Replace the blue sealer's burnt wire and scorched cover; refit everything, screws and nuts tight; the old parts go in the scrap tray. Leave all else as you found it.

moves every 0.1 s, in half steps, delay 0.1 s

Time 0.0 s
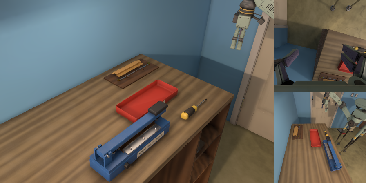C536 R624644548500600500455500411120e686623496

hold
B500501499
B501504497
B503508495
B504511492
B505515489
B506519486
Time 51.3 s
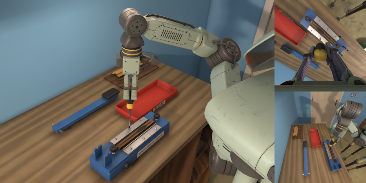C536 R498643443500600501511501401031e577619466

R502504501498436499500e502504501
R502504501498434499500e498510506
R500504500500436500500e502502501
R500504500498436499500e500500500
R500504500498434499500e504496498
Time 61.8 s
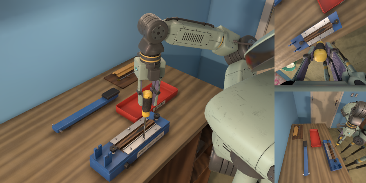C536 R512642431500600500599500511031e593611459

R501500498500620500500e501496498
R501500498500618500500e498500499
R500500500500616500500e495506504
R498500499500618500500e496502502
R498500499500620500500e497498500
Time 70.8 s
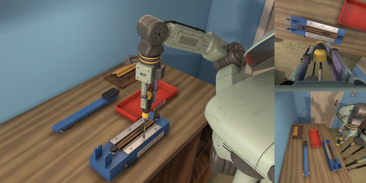C536 R512643431500600500526500597031e585621466

R499504502500430500500
R500504500500474500500
hold
hold
R499496502500508500500
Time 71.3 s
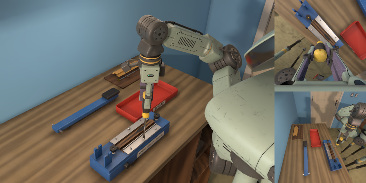C536 R512643431500600500495500600031e583624468

R499490502500524500500
R500490500500560500500e535456476
R502494497500596500500e552434458
R503498500500614500500
R500500500500616503500e530464472
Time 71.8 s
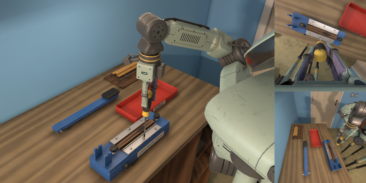C536 R512642431500600500556500583031e591612461

R500500500502618501500e506494495
R500500500500620500500e500500500
R500500500500618500500e500500500
R501498498500618500500e502496497
R501498498500616500500e500500500
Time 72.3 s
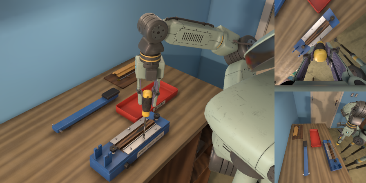C536 R512642431500600500599500487031e593611459

R500500500500616500500e497504505
R498500499500620500500e499500502
R498500499500618500500e497500500
R498500499500618500500e501498498
R500500500500618500500e500500500
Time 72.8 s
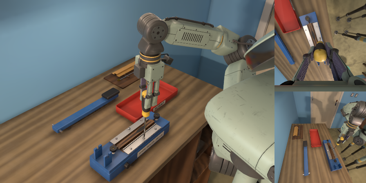C536 R512642431500600500533500406031e592611459

R500500500500616500500e498504503
R498498499500618500500e499502502
R497498500500616500500e499500502
R499500502500618500500e501498498
R499500502500618500500e502502501
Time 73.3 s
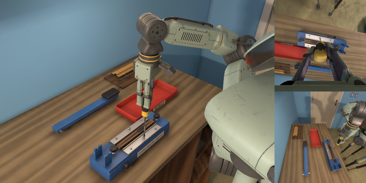C536 R512642431500600500431500427031e592611459

R500500500500616500500e499504504
R500500500500618500500e502502501
R500500500500612500500e499506504
R500506500500568500500e497512508
R500512500500516500500
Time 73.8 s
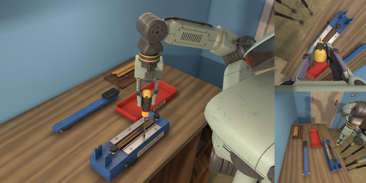C536 R512642431500600500401500513031e591612460

R500510500500454500500e486528520
R501504498500404500500e470546532
R500504500500382500500e469544529
R500504500498380499500e481526516
R500504500498380499500e497510505
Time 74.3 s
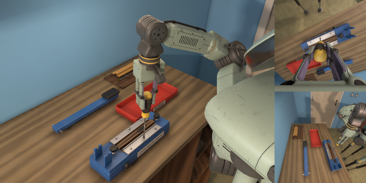C536 R512643431500600501421501439031e586620466

R500504500498380499500e500506503
R500504500498378499500e502502501
R501504498498378499500e500504503
R501504498498382499500e502502501
R500504500498380499500e500504503
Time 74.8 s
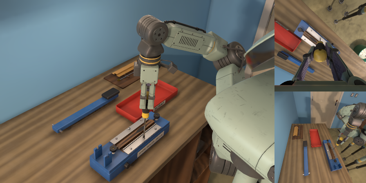C536 R512643431500600501519501402031e586620466

R500504500498378499500e502502501
R502504501498380499500e504500498
R502504501498378499500e503502500
R502504501498376499500e502502501
R500504500500376500500e499502502
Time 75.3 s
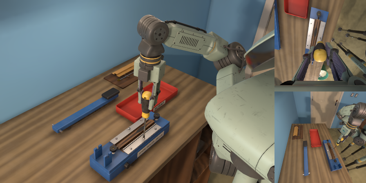C536 R512643431499600500597501474031e586621466

R500504500500378500500e500502500
R499504502498380499500e497502500
R499504502498380499500e500502500
R500504500500378500500e499504502
R500504500500378500500e500502500
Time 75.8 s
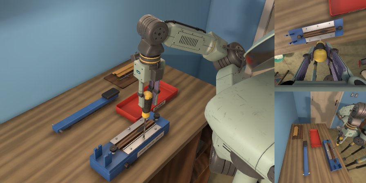C536 R512643431500600500566500576031e586621466

R499504502500378500500e499502502
R499504502500386500500e485520511
R499504502500428500500
R499504502500472500500
R500504500500494500500
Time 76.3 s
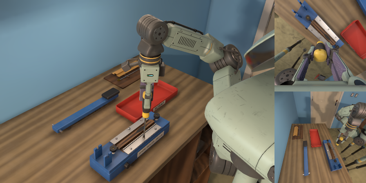C536 R512643431500600500495500600031e583624468

hold
R500502500
R499496502500508500500
R500490500500524500500e514476488
R500490500500560500500e534452473
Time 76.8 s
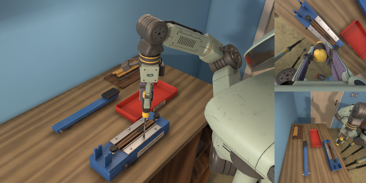C536 R512642431500600500503500600031e584622467

R501494498500596500500e549436459
R503498500500616500500
R502500501502616501500e529466474
R500500500502616501500e506494495
R500500500499616502500e501498498
